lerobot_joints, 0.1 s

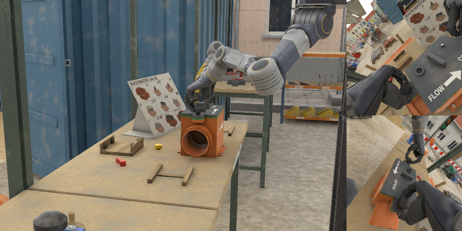R joints 38 39 -51 85 63 -90 -56, 487 -131 206, -1 0 -100, 21 98 0, 29, tips 15 25 124, 25 69 126, 7 70 125, -10 40 60, -21 41 55. L joints 49 57 -94 106 30 -70 49, 493 123 207, -1 0 -100, -98 19 1, 29, tips 16 -24 125, 24 -66 125, 6 -69 125, -10 -41 59, -21 -40 54. Torso joints 769. Base. Camera 211 1779 544, 22 -95 -21, -97 -23 0
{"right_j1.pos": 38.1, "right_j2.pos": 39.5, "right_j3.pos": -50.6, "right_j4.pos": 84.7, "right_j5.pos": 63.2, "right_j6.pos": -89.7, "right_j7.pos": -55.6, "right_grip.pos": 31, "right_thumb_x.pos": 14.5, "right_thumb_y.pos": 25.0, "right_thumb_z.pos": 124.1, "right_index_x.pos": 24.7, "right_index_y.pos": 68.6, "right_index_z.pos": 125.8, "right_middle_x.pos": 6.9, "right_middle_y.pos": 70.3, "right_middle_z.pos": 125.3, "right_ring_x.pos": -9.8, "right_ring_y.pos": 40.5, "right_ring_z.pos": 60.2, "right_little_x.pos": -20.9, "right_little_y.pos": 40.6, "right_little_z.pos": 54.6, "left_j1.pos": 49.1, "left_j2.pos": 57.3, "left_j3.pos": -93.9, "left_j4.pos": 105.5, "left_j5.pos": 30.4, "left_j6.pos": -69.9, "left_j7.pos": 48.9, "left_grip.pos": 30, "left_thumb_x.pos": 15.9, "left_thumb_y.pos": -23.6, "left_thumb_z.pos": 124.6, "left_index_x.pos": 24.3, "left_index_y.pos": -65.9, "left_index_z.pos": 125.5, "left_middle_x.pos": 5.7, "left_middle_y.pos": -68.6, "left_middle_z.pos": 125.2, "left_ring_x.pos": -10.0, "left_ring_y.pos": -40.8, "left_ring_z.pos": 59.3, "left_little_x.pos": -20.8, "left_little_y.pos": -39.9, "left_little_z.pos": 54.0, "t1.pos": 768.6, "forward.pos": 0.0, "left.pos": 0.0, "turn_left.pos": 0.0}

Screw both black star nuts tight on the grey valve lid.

{"right_j1.pos": 41.3, "right_j2.pos": 30.7, "right_j3.pos": -50.7, "right_j4.pos": 96.0, "right_j5.pos": 47.4, "right_j6.pos": -83.8, "right_j7.pos": -33.9, "right_grip.pos": 15, "right_thumb_x.pos": 17.3, "right_thumb_y.pos": 40.0, "right_thumb_z.pos": 120.1, "right_index_x.pos": 23.1, "right_index_y.pos": 58.9, "right_index_z.pos": 123.6, "right_middle_x.pos": 6.4, "right_middle_y.pos": 61.3, "right_middle_z.pos": 122.4, "right_ring_x.pos": -9.9, "right_ring_y.pos": 41.5, "right_ring_z.pos": 57.3, "right_little_x.pos": -20.9, "right_little_y.pos": 40.6, "right_little_z.pos": 52.6, "left_j1.pos": 53.5, "left_j2.pos": 63.9, "left_j3.pos": -96.2, "left_j4.pos": 101.4, "left_j5.pos": 51.9, "left_j6.pos": -54.3, "left_j7.pos": 19.4, "left_grip.pos": 15, "left_thumb_x.pos": 15.6, "left_thumb_y.pos": -40.8, "left_thumb_z.pos": 120.4, "left_index_x.pos": 23.0, "left_index_y.pos": -56.6, "left_index_z.pos": 122.9, "left_middle_x.pos": 5.5, "left_middle_y.pos": -60.5, "left_middle_z.pos": 122.5, "left_ring_x.pos": -10.0, "left_ring_y.pos": -41.9, "left_ring_z.pos": 56.3, "left_little_x.pos": -20.8, "left_little_y.pos": -39.9, "left_little_z.pos": 52.0, "t1.pos": 768.4, "forward.pos": 0.0, "left.pos": 0.1, "turn_left.pos": 0.0}
